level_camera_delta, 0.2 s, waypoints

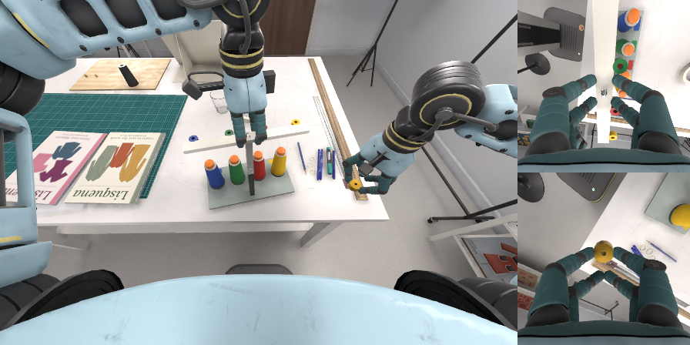R 247 361 210, 0 100 0, -59 0 81, 21, tips 19 -18 131, 19 18 131, -19 7 127, -19 -7 127. L -24 263 262, 0 100 -1, -22 0 98, 19, tips 19 18 131, 19 -17 131, -19 -17 130, -19 18 130. Base. Head 0 57. Camera 557, 0 84 54, 100 0 0

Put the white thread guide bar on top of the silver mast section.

R500500500500500500485t500510497i500484494m500498499r500502498 L500500500500500500503t500502500i500498500m500498500r500502500 B500500500
